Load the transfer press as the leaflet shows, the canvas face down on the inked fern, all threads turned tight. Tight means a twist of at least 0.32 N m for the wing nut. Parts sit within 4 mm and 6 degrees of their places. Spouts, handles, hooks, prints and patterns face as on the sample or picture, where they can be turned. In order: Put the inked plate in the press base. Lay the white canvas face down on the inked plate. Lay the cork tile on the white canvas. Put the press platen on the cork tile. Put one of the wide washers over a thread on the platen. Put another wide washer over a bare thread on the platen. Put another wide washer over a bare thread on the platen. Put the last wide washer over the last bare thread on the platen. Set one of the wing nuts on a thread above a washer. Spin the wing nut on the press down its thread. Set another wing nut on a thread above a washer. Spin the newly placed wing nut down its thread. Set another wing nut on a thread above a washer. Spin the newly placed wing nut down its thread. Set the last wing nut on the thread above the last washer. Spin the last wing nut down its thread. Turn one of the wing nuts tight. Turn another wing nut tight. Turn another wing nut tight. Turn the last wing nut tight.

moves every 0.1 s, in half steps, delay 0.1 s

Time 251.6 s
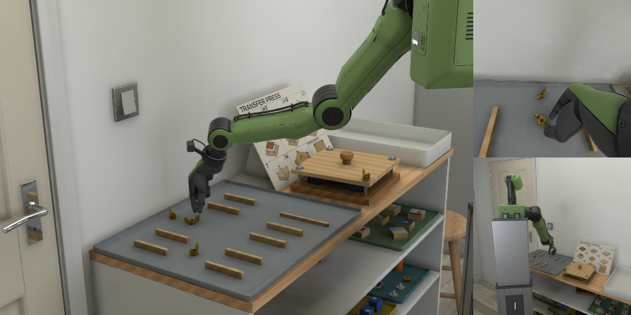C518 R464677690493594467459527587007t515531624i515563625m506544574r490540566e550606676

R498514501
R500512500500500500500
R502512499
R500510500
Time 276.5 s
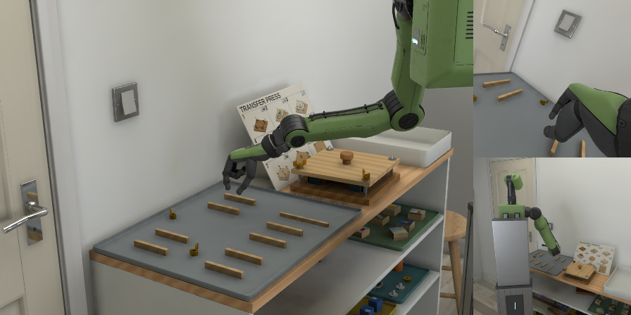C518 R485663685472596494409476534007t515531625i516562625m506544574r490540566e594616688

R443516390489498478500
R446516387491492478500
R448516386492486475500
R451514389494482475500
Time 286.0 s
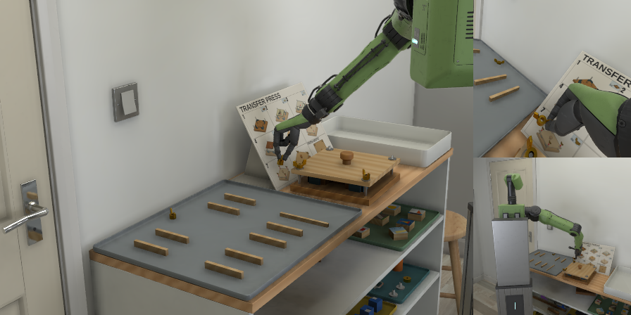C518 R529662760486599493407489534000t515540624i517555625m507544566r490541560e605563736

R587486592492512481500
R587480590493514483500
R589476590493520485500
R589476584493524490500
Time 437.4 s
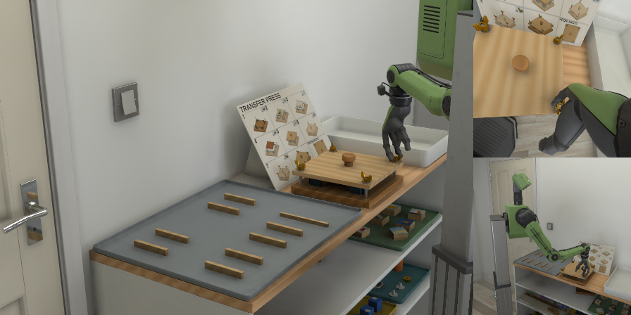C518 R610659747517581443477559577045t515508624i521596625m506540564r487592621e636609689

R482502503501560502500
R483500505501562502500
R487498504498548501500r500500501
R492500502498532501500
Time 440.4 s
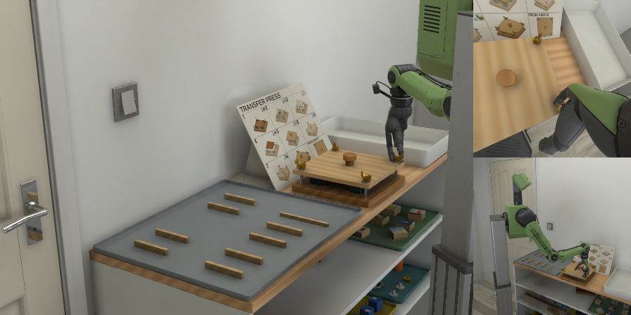C518 R609659747508581442488558580049t515508624i517603623m506540564r489589622e636610688

R510474497502438499500i507497500
R510464497502446499500i507491502
R507464496502458499500i505492502
R506470498502472499500
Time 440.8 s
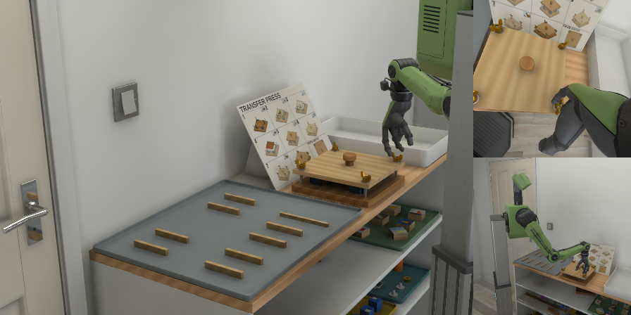C518 R612653747530582451459558571046t515508624i525598624m506540564r492579621e636609689

R504484501
R502496499500496500500
R500500500
hold
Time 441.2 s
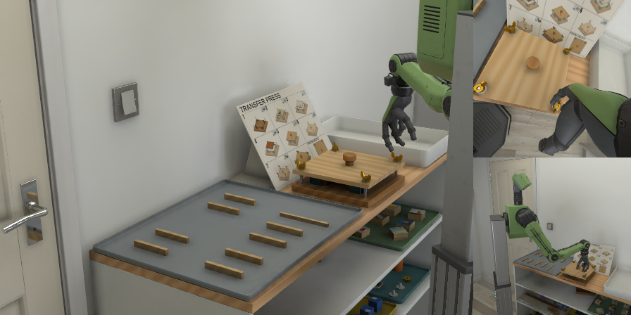C518 R613651747533582453455557569046t515508624i525597624m506540564r492578621e636609689

R497494499t500491500i490498501m501502509r497471482
R497482497503500501500t500483499i490506500r497461450
R496470493505500503500t500482498i493508499r498471451
R499462490509500503500i498507499r501492472
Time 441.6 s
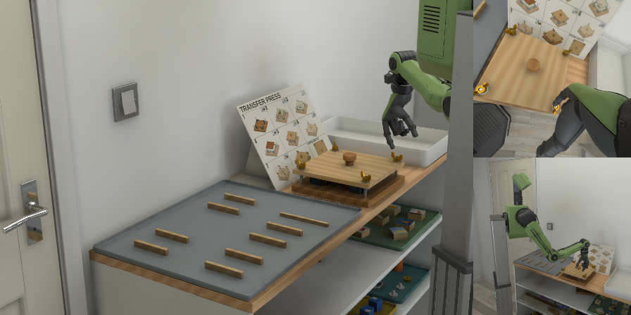C518 R612648747532583455454555570064t515493624i516602624m507542572r489540576e636610688

R500454487514498506500m500502502r501499493
R502448480517498507500r501500496
R503448476517500507500r500501496
R504448474518500509500
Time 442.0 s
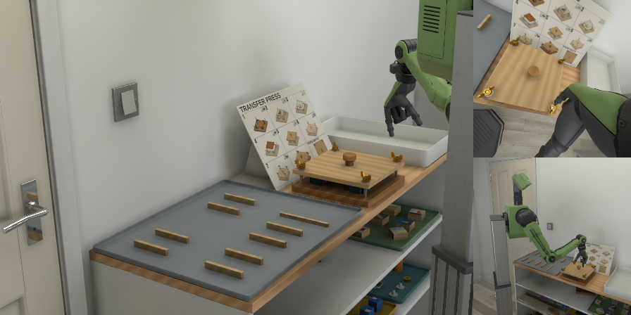C518 R613637744528590465451544575071t515488623i515605624m507543574r490540567e637613683

R504450472519500509500
R504456472517498507500
R503464476514500506500
R502474485510500505500
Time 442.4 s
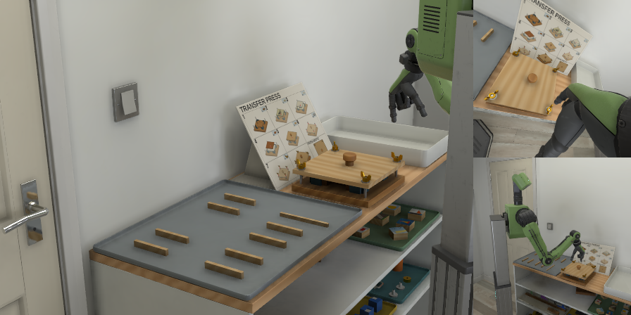C518 R613628738522595478449531580072t515488623i515605624m507544574r490540566e638616676

R501484489508500504500
R501492496
hold
hold
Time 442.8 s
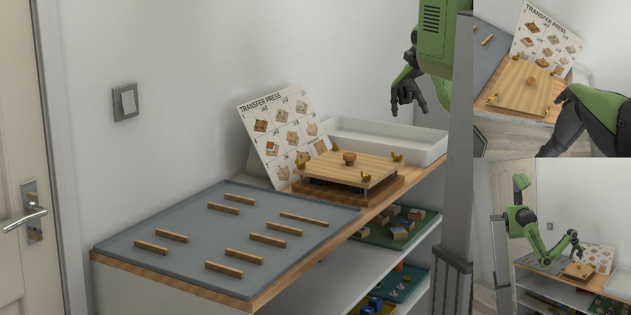C518 R613626737520596481448527581072t515488623i515605624m507544574r490540566e639616675

hold
hold
hold
hold
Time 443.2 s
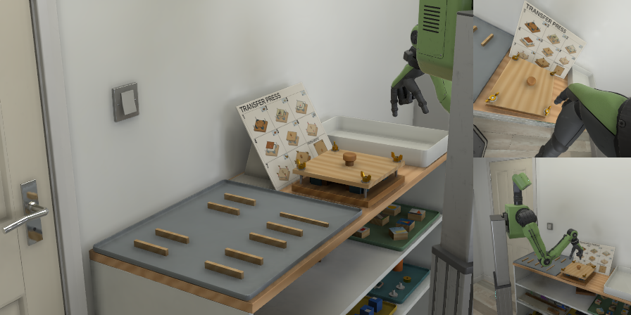C518 R613626737520596481448527581072t515488623i515605624m507544574r490540566e639616675

hold
hold
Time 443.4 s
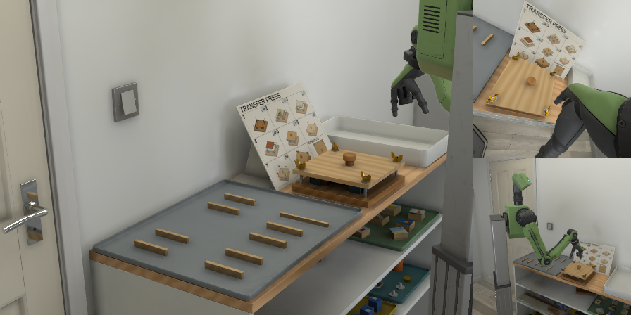C518 R613626737520596481448527581072t515488623i515605624m507544574r490540566e639616675

hold
hold
hold
hold
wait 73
done
